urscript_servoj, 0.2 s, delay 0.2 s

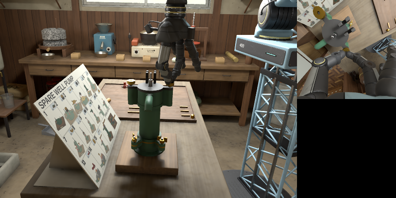R joints -74 54 -70 107 58 64 121, 626 281 1173, 0 0 -100, -77 -64 0, 0, tips 0 -15 174, 30 118 162, 0 7 175, -30 118 162. Torso joints 708. Base. Camera 859 985 1392, -21 -90 -37, -98 21 2
servoj([-1.2944, 0.9465, -1.2294, 1.8698, 1.0090, 1.1211, 2.1189])
rq_move(255)
set_thumb([0.000, -0.015, 0.174])
set_index([0.030, 0.118, 0.162])
set_middle([0.000, 0.007, 0.175])
set_ring([-0.030, 0.118, 0.162])
set_torso([0.708])
set_base([0.000, 0.000, 0.0000])

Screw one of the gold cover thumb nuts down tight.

servoj([-1.2701, 0.8831, -1.1700, 1.8649, 0.9294, 1.0755, 1.7882])
rq_move(242)
set_thumb([0.000, -0.017, 0.175])
set_index([0.030, 0.123, 0.159])
set_middle([0.000, 0.014, 0.178])
set_ring([-0.030, 0.123, 0.158])
set_torso([0.707])
